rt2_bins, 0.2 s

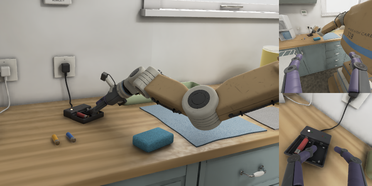R 391 -847 30, 42 -71 -57, -75 -63 22, 48, tips 0 -32 147, 0 32 147. L 313 101 218, -22 -95 -23, -97 23 -1, 126, tips 0 75 146, 0 -74 147. Camera 739 160 411, -44 -85 -29, -89 45 4

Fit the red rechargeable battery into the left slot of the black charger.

0 131 128 128 128 128 128 158 128 128 128 128 128 128 128 128 128 128 128 128 0 128 128 128 128 128 128
